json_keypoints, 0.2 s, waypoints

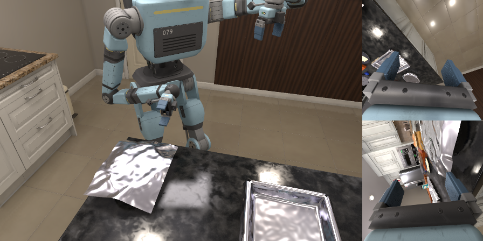R 401 -246 1062, 70 -69 -20, -14 14 -98, 94. L 550 169 1407, 0 0 -100, 0 100 0, 94. Camera 1256 -663 1707, -70 42 -58, 51 86 1
{"right": {"points": [317.5, -163.5, 1085.9, 409.3, -254.3, 1117.4, 393.0, -237.9, 1005.8]}, "left": {"points": [550.3, 168.7, 1527.4, 550.2, 225.7, 1407.4, 550.3, 111.7, 1407.4]}}

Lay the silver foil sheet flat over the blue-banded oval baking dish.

{"right": {"points": [318.8, -162.7, 1088.5, 410.5, -253.3, 1120.4, 394.5, -237.1, 1008.7]}, "left": {"points": [550.2, 168.6, 1527.5, 550.2, 225.6, 1407.5, 550.2, 111.6, 1407.5]}}
